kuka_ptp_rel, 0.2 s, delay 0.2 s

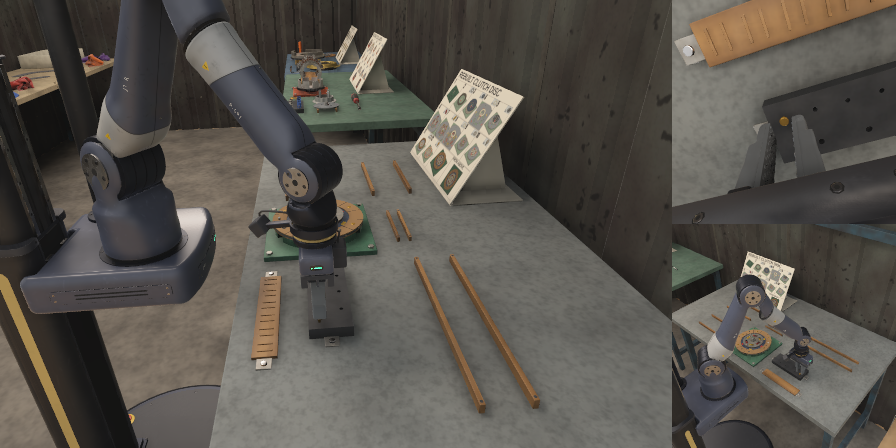R joints 34 37 100 0 43 -34, 393 -225 52, 1 0 -100, 1 100 0, 18. Torso joints 538. Base. Camera 386 -814 498, 6 89 -46, 100 -8 -3

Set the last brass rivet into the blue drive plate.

PTP_REL {A1 -0.07, A2 0.79, A3 0.23, A4 0.01, A5 -1.03, A6 0.06}
